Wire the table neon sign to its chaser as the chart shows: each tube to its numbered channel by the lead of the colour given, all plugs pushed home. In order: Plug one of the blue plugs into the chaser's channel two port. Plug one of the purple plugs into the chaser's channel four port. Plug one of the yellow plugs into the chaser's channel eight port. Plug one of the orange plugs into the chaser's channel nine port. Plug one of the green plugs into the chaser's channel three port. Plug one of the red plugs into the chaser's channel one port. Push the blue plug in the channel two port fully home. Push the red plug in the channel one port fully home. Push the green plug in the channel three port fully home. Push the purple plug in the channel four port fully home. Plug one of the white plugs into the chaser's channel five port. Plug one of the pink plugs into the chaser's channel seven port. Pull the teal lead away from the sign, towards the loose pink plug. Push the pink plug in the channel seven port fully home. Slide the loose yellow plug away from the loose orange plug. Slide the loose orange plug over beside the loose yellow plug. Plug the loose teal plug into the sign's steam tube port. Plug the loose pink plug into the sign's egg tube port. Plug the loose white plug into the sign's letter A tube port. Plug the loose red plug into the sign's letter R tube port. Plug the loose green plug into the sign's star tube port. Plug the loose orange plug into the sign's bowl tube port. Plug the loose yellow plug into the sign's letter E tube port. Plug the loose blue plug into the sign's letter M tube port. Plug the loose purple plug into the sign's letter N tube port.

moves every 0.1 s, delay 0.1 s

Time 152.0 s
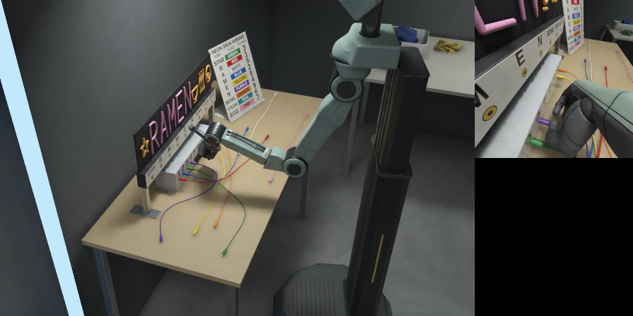C536 R460846722451587497534522592002t522541628i524572631m508552589r486548579e561814673

R522496515503487499500
R520499519503483500500
R519500520503482501500
R519500521503482501500
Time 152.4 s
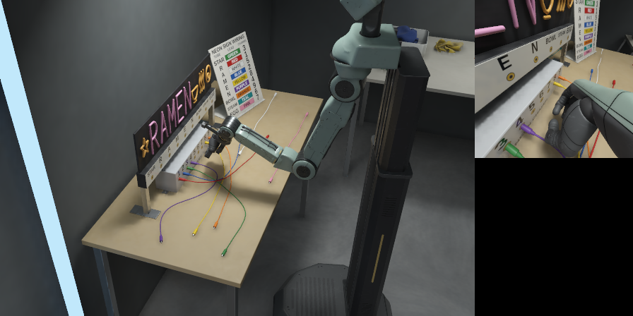C536 R470844729453588490512518598002t522541628i524572631m508552589r486548579e571817674

R519500521503483501500
R519500521503483501500
R519500522503482501500
R519500522503482501500
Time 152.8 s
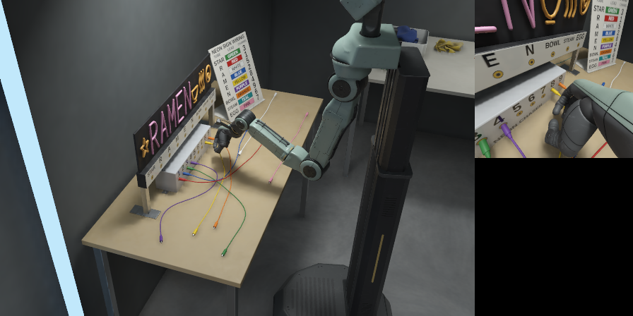C536 R478844738456588481485514598002t522541628i524572631m508552589r486548579e580819675

R519500522503483502500
R520500522503483502500
R520500521503483502500
R519500521503483502500
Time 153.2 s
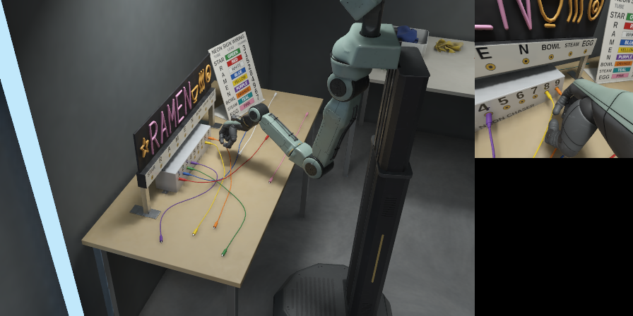C536 R487844747460588473458509591002t522541628i524572631m508552589r486548579e584819678

R518501522503482502500
R519500522502482502500
R519501521502483502500
R519502521502482502500
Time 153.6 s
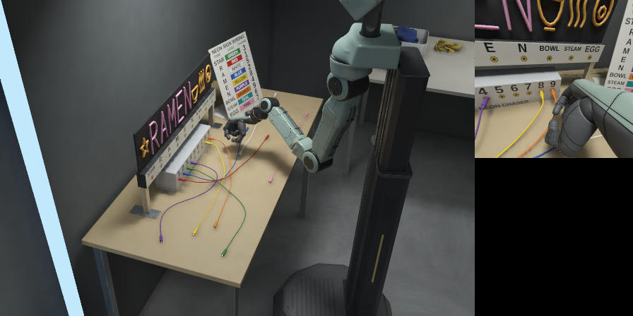C536 R496844757466588466435504576002t522541628i524572631m508552589r486548579e584818685

R518503521502482502500
R518505521501482503500
R516510518501483503500
R514515515501484502500
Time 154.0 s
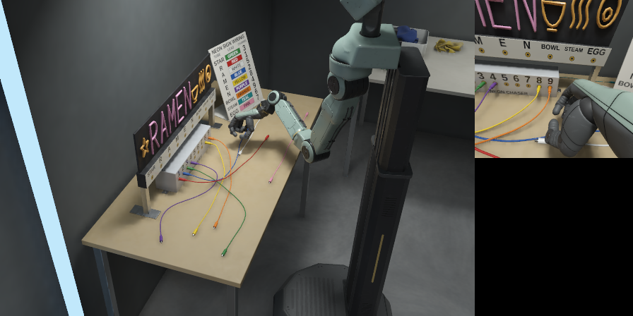C536 R504846765472587460417499555002t522541628i524572631m508552589r486548579e583815697

R510518509501487501500
R505519503501492501500
R502517498501495501500
R500512497
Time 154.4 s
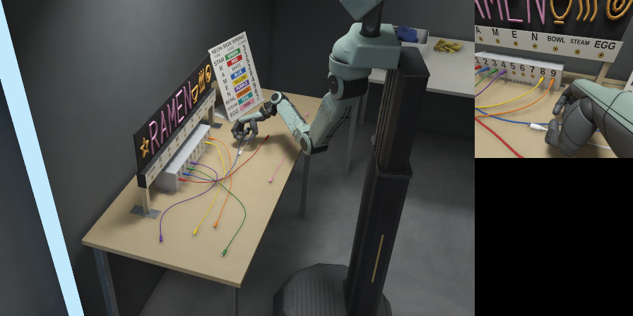C536 R508855768477587456408496540002t522541628i524572631m508552589r486548579e582811705

R499507497
hold
hold
hold
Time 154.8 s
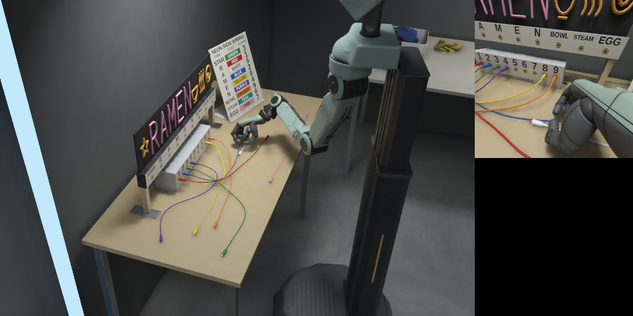C536 R508857767478587457408496539002t522541628i524572631m508552589r486548579e582811705

hold
R500504501
R501508503
R502511504499500499500
R503513504
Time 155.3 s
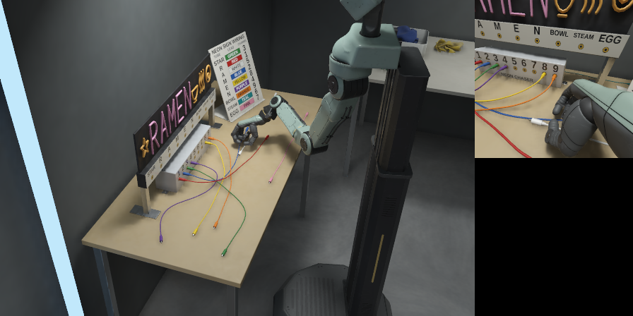C536 R508859768478587457408496539002t522541628i524572631m508552589r486548579e582811705

R502512503
R501510501
R500507498
R499504495
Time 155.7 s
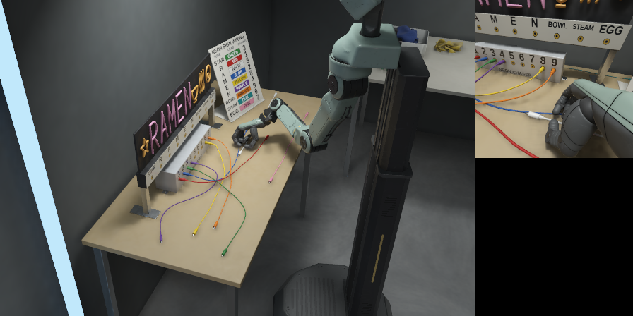C536 R509864769478587456408497539002t522541628i524572631m508552589r486548579e582810707

R497502492
R496501489
R495501487
R495501487
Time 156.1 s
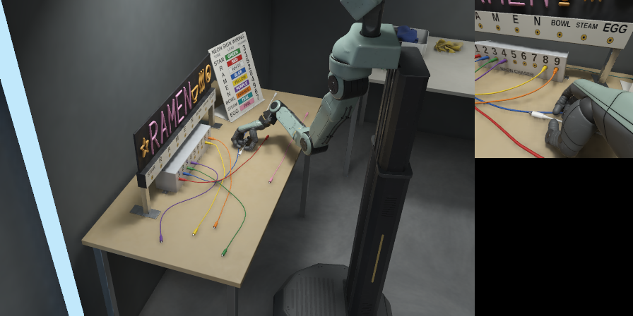C536 R508865766478587456408497539002t522541628i524572630m508552589r486548579e582811705

R496501488i499500500
R497501490
R498502493
R498503496
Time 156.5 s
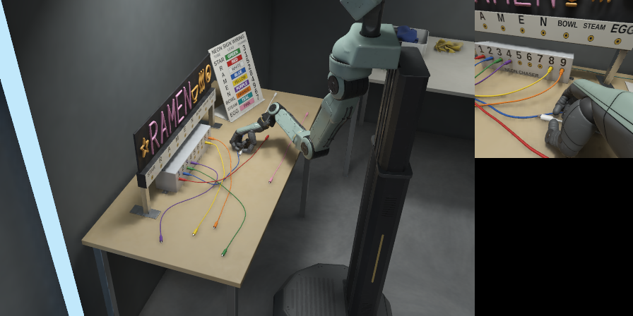C536 R506865761478587456408497539002t522541628i524572630m508552589r486548579e583813700

hold
R500502498i499500501
hold
Ri499500502
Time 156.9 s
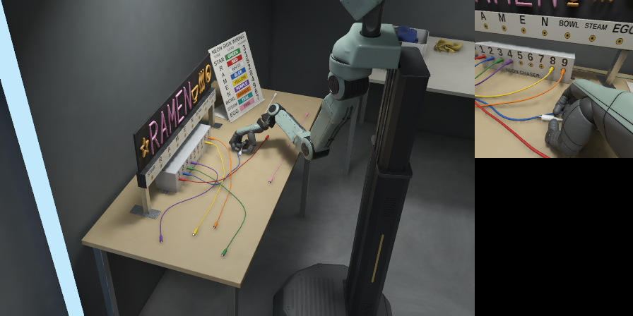C536 R506865761478587456408497539002t522541628i524572630m508552589r486548579e583814700

hold
Ri499501502
hold
hold
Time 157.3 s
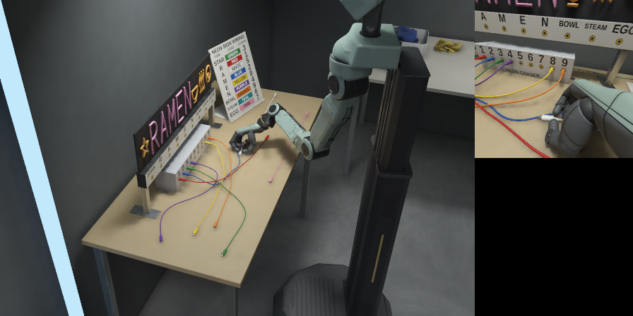C536 R506865761478587456408496539002t522541628i524571631m508552589r486548579e583814700

hold
R499501498
R499501496
R499502495
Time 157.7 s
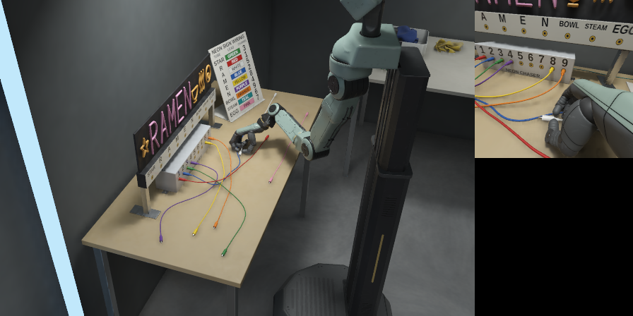C536 R505865760478587456408497539002t522541628i524572631m508552589r486548579e583814700

R499502496
R500503497i499501500
hold
hold
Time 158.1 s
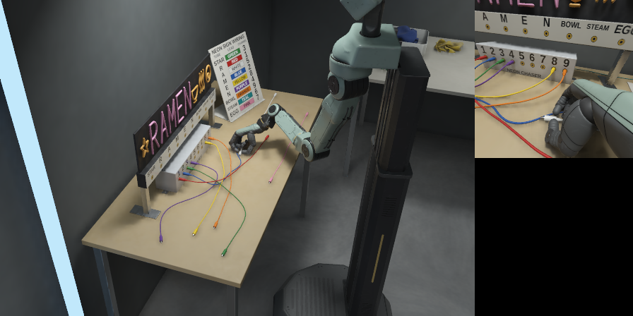C536 R505865759478587456408496539002t522541628i524572631m508552590r486548579e583814699

hold
Rt500503500i500497500
Rt500505500i500495500
hold
Rt500499500i500495500
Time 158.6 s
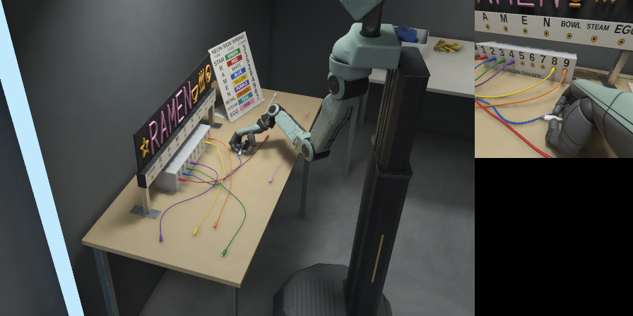C536 R505865759478587456408496539000t522543628i524571631m508552590r486548579e583814699

Rt500501499i500497499m500500499
Rt501505497i501495497m500500497r500501497
Rt501508496i501493496m500500496r500500496
Rm500500496
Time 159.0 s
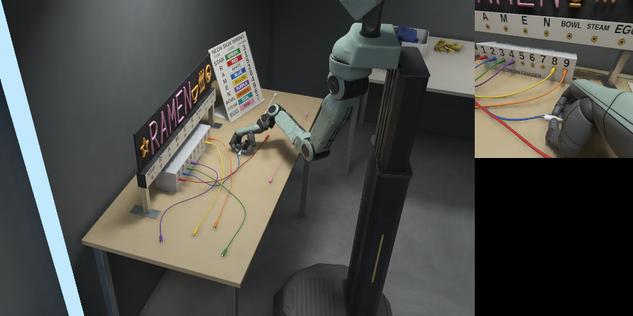C536 R505865759478587456408496539000t522543629i524569630m508552588r486548579e583814699

Rm500500496r500500497
Rm500500496r500500497
Rm500500496r500500497
Rm500500496r500501497
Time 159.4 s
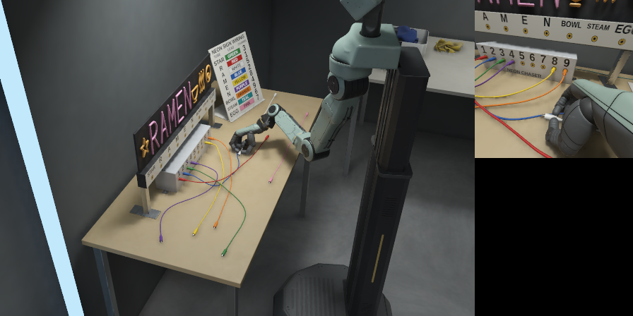C536 R505865759478587456408497539000t523544628i524569630m508552583r486549574e583814699

Rm500500496r500501497
R501501500
R500498500m500501497r500501497
R500493499500501499500
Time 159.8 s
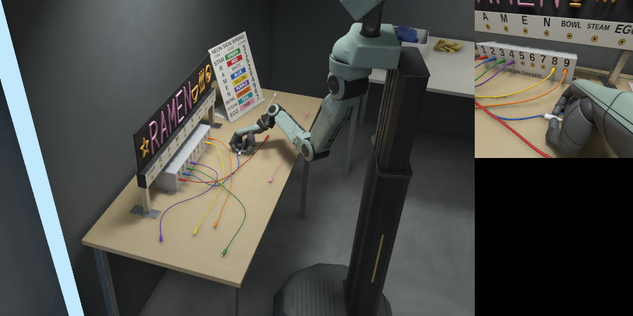C536 R505865759478587456408497539000t523544628i524569630m508552578r486550570e583814699

R499487499500503499500t500506497i501494497m500501498r500501498
R499483498500506499500t500504499i501497499m500501499r500502499
R498480496499509499500m500501500r500501500
R496479495499513498500t500504498i501496498
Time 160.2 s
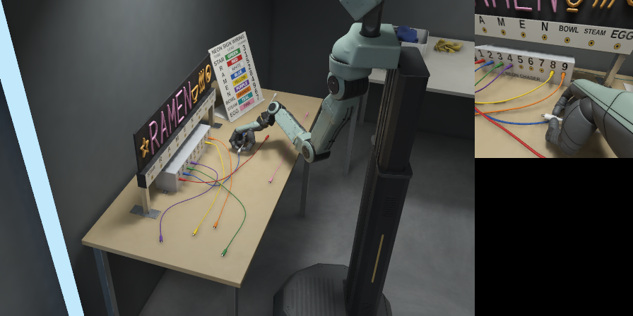C536 R505860759477587457410498544000t523544628i524569630m508554576r486551568e584815696

R495479495499516497500t500505498
R494480494499517498500t501506497i501494497r500500499
R493481491499517498500
R492485489498517497500t501507496i501493496
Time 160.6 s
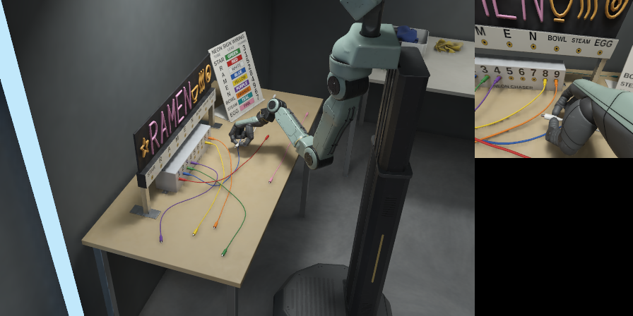C536 R503851757471588462423502563000t523544629i525569631m508554576r486551568e586818688

R489488488498517497500
R487492487498517498500
R486495485498517498500
R486497484498517498500
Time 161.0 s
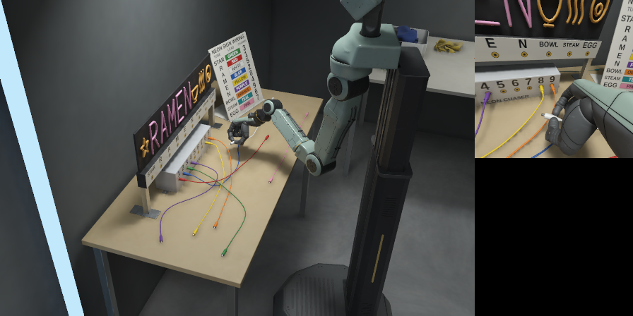C536 R498845752465588468442506582000t523544628i524569631m508554576r486552567e587819681

R486499484498517498500
R486500484497517499500
R485499484497517499500
R485500484497516499500
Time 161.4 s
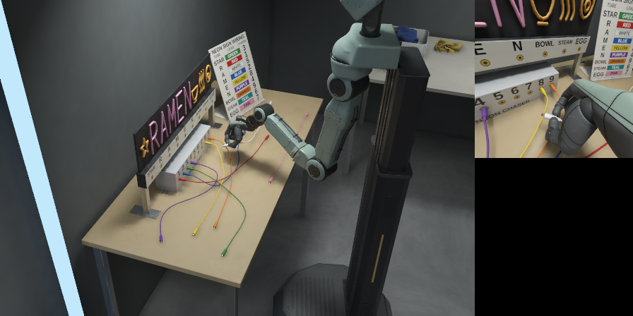C536 R491844745459588475466511593000t523544628i524569631m508554576r486552567e587820675

R485500484497516499500
R486500484497517499500
R485500484498517499500
R485500485498516499500
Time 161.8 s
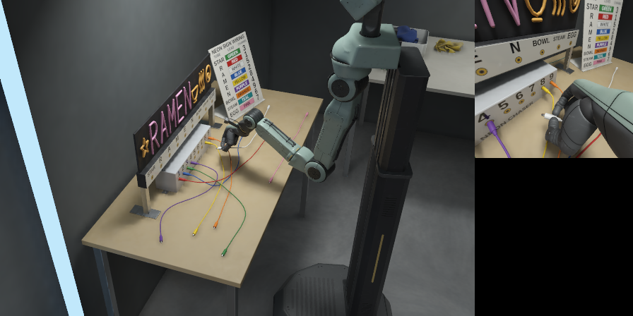C536 R485844738455588482492515598000t523544628i524569631m508554576r486552567e585820673

R485500485497516499500
R486501485496517500500
R486502485497517500500
R485506486497514500500
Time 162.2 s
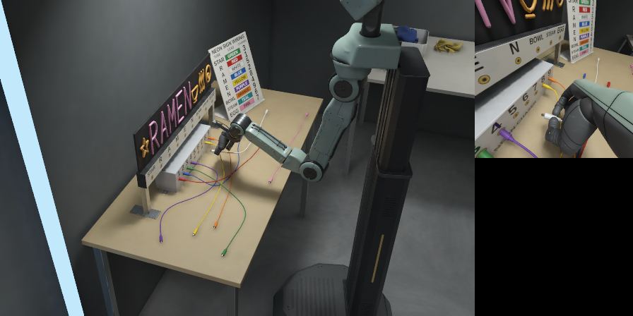C536 R478844732452587491517519597000t523544628i524569631m508554576r486552567e578819673

R484509490497512500500
R485513495498508499500
R485515500499504500500
R488513503499502500500t499506498i501494497m500500499
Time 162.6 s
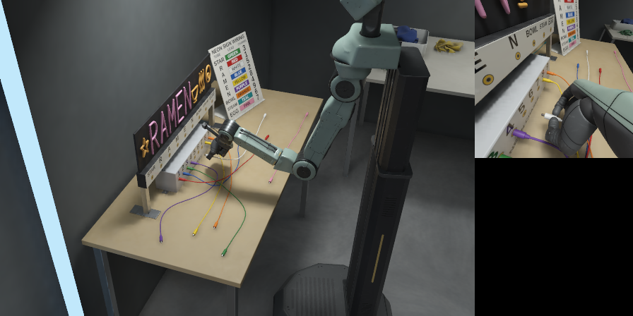C536 R471848728451587497535522591000t523544628i524569631m508554576r486552567e571817673

R492509502t499507497i501493496
R495505501t500507497
Rt500505497i501495497
Rt500503498i501496498m500500501
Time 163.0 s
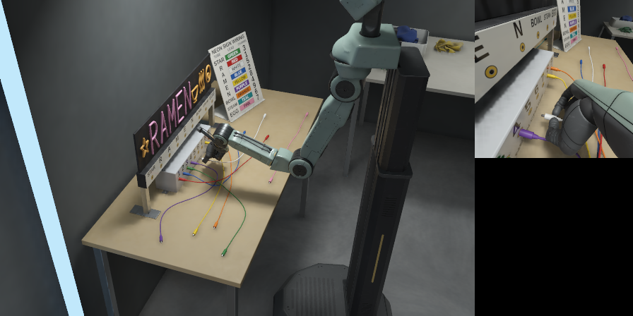C536 R467853728451587497537523590000t522544629i524569631m508554575r486552567e567816674

R501500501m500499502r500500501
Rr500499502
Rm500499502
hold
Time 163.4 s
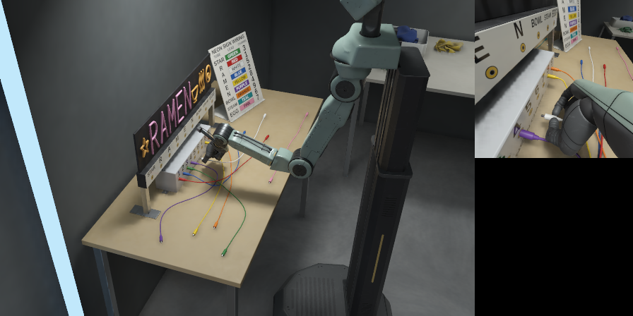C536 R467853729451587497536523590000t522544628i525569631m508553577r486551568e567816674

R498500500501501500500
R495500502501503501500
R492501503501504501500
R489501503501504501500
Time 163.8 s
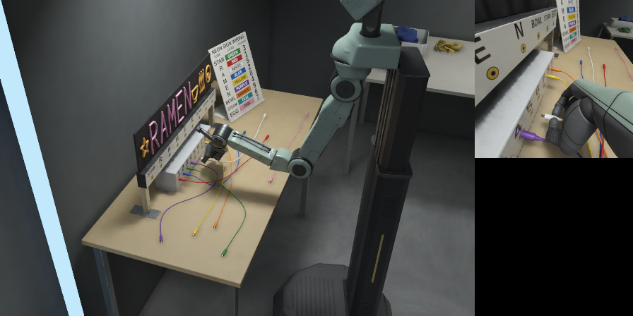C536 R466853729451587499538523590000t522544628i525569631m508553578r486551569e566816674

R489501503501503501500
R491500503501502500500
R494500502500501500500
R496500501
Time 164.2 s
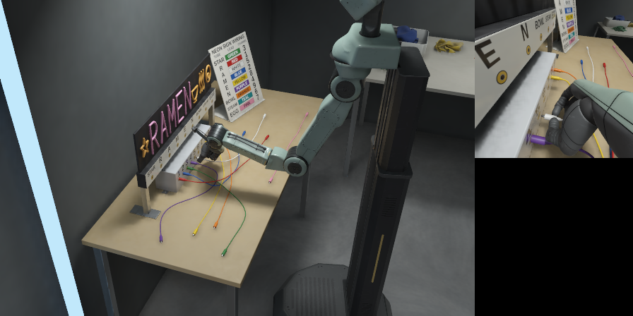C536 R462854731450587503542522588000t522544628i525569631m508553578r486551569e562814675

R497499501
Rt501504499
R498500500t502505499i501495498m500501499r500501500
Rt502506498i501494497r500501499
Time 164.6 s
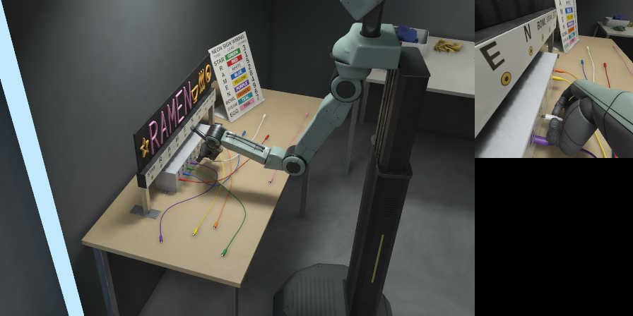C536 R461853731450586502542522588000t521544628i525569631m508553578r486551569e561813676

Rm500501498
R500500501t502507497i501493496
Ri501492496r500500499
hold
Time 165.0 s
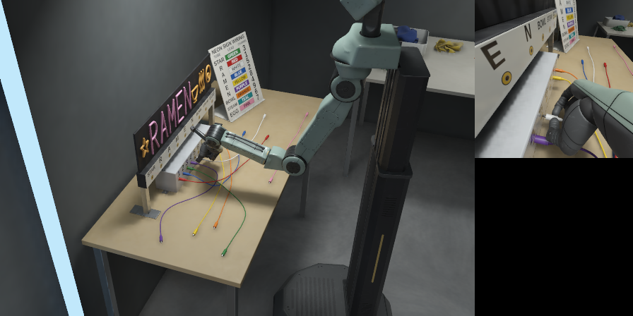C536 R461853731450586502542522588000t522544628i525569631m508554576r486552568e561813676

R499501501t502505498i501495497
Ri501494497
R499500500
R499499500
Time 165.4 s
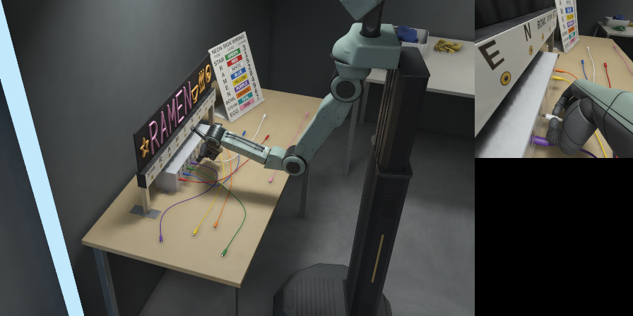C536 R461854731450586502542522588000t522544629i524569631m508554576r486551567e561813676

R498498499t501506497i501493496
Rt502507497
R498500500
R499501500
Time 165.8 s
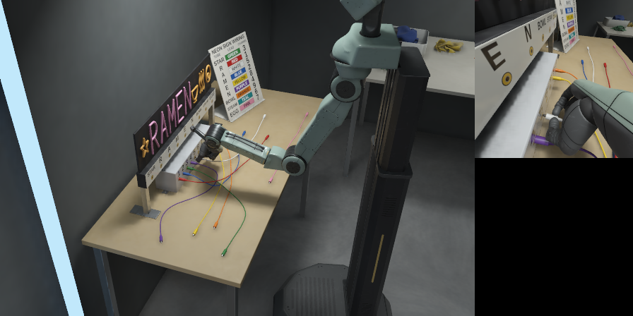C536 R461853731450586502543522588000t522544628i524569631m508554576r486551567e561813676

hold
hold
R498500501t502512494i502488493m500500501r500500501
R497500501t503518490i504482489
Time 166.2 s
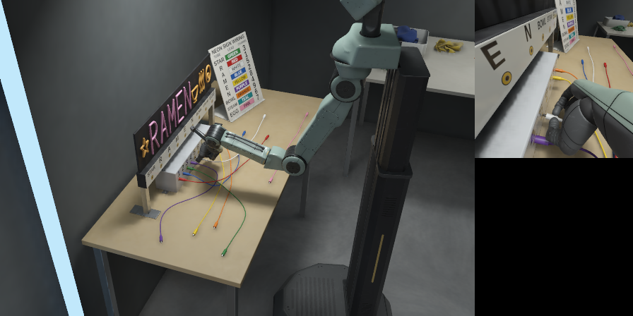C536 R461853731450586502542522588000t522544628i524569631m508554576r486551567e561813676

R496500501t503519489i504482488
R494500502i504481488m500500499
R492500503r500500499
R490499503t505518490
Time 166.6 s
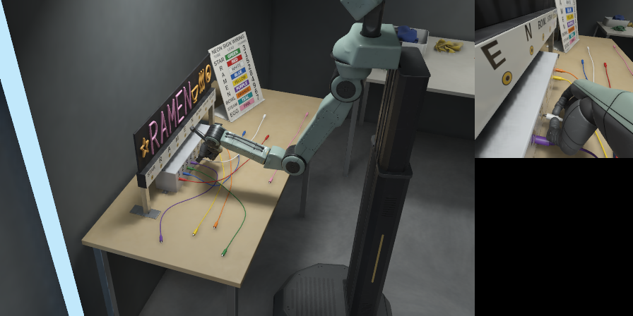C536 R460854731450587502543522588000t521545628i524569631m508554577r486552568e560813676

R489499503
R488499503
hold
hold
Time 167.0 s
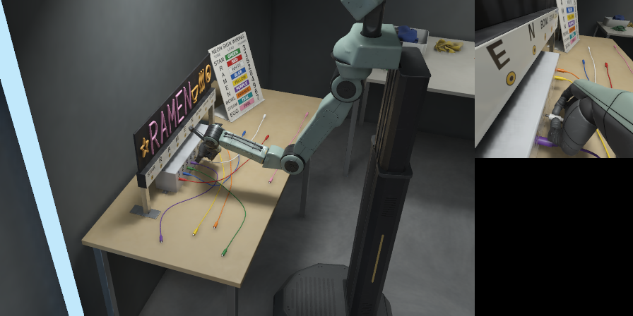C536 R459854732450587503543522588000t519546628i525569631m508554576r486551567e558812676

R495498502
R497498501
R497499500
hold
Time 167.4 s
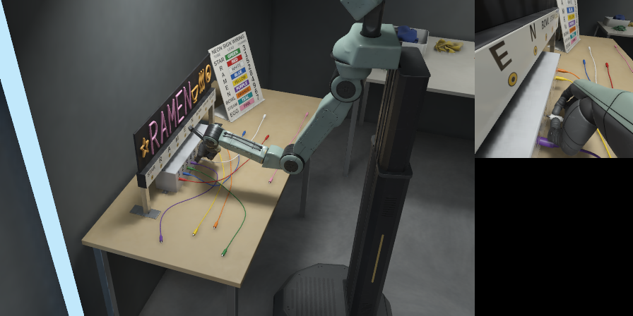C536 R458854732450586502543522588000t520546628i525569631m508554576r486551567e559812676

R497498501
hold
hold
R498499500t505517491i503483489
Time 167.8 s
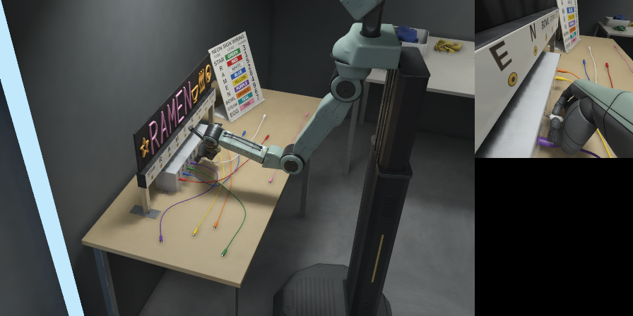C536 R458854732450587502543522588000t520546628i525569631m508554576r486551567e559812676

R501499499t504514493i502485491
R505500498t504512494i502487493
R509501498t503509495i502490494
R511500497t502505498i501494497m500500499r500501499
